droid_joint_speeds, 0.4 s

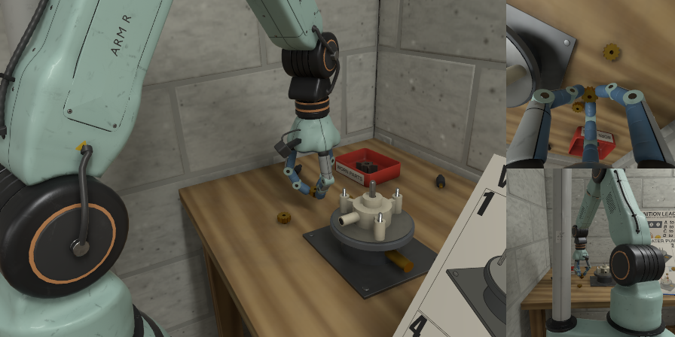R joints -36 19 113 -8 40 -54, 346 256 59, 1 0 -100, -10 100 0, 19, tips 0 -19 145, 15 8 144, -15 8 145. Torso joints 264. Base. Camera 119 -375 421, 16 89 -42, 97 -21 -9

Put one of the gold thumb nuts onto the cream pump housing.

[0.02, -0.08, 0.01, 0.02, 0.07, -0.08, 0.97, 0.000, 0.000, 0.000, 0.000, 0.000, 0.000, 0.000, 0.000, 0.000, 0.000, 0.000, 0.000, 0.000]
